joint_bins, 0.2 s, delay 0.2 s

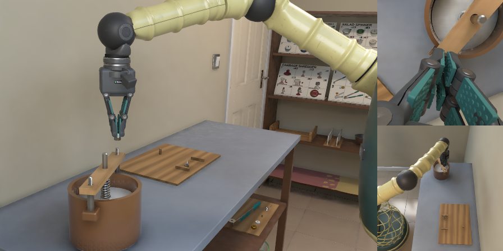R joints 122 0 60 74 -50 -75 -65, 781 205 251, 0 0 -100, 82 58 0, 3. Torso joints 642. Base. Camera 338 980 484, 31 -92 -24, -94 -33 4

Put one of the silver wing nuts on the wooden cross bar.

126 128 126 129 127 131 128 0 128 128 128 128
